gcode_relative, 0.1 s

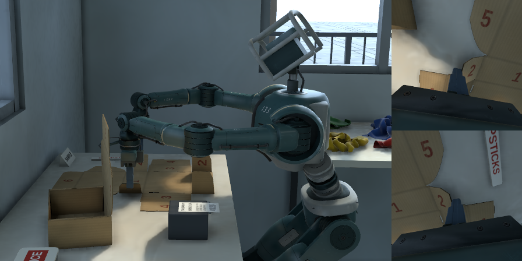R 569 -247 54, 1 0 -100, 1 -100 0, 0. L 564 136 55, 0 1 -100, 1 -100 -1, 0. Base. Camera 336 2011 668, 1 -97 -22, -100 -1 1

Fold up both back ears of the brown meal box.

T1 G91 G1 X0.0 Y11.8 Z4.3
T2 G91 G1 X0.1 Y-13.0 Z4.5
